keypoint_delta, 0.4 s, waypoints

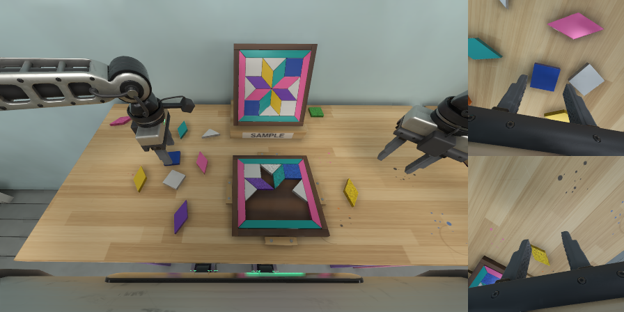R 380 330 217, 0 100 -1, 78 0 -63, 47. L -182 377 282, 1 100 0, 12 0 -99, 56. Base. Head 0 55. Camera 1283, 0 82 57, 100 0 0

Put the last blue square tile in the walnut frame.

R500500500 L500526502499500500499500500
